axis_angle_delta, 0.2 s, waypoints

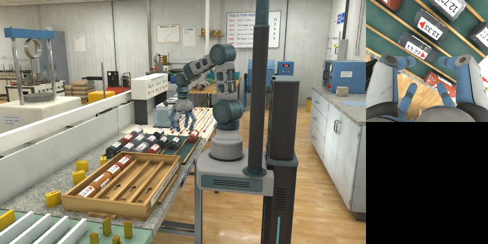R 332 -313 111, 3 1 -100, -19 -98 -1, 78, tips 0 -48 157, 49 0 157, 0 49 157, -49 0 157. Base. Camera -46 1262 537, 22 -94 -24, -97 -23 -1

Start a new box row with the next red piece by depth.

position: -2.0 -5.0 -0.2; rotation: -0.01 0.04 -1.00 18.0; gripper: 7.8; thumb: 0.0 0.0 0.0; index: 0.0 0.0 0.0; middle: 0.0 0.0 0.0; ring: 0.0 0.0 0.0
base: 0.0 0.0 0.0
